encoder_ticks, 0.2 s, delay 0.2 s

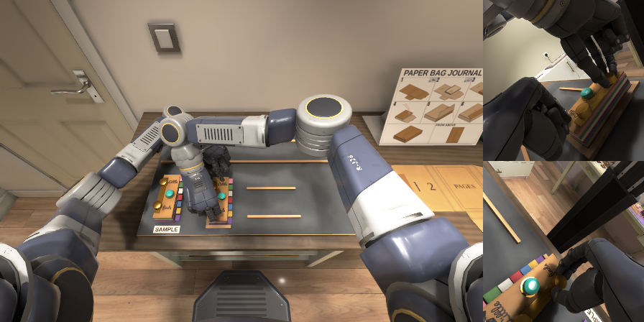R joints -15 84 -99 61 119 -101 -125, 324 86 956, 1 -1 -100, -93 -37 0, 17, tips 15 30 124, 23 62 125, 7 63 125, -10 40 62, -21 39 56. L joints 26 56 -67 53 116 -104 -96, 427 67 946, -36 -36 -86, 49 71 -50, 0, tips 21 -44 81, 17 -51 125, 6 -44 74, -10 -40 66, -22 -39 59. Torso joints 628. Base. Head 0 54. Camera 107 2 1480, 58 0 -81, 0 -100 0
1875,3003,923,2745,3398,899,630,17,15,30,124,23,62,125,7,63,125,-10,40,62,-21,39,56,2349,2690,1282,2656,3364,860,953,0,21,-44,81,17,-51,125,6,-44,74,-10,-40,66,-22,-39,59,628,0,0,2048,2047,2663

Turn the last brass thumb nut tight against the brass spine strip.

2074,2992,931,2929,3435,1185,1052,2,17,39,122,23,60,124,6,57,124,-10,40,58,-21,40,53,2350,2689,1281,2657,3362,862,954,0,22,-44,81,16,-54,125,6,-43,74,-10,-40,67,-22,-38,60,626,0,0,2048,2048,2663
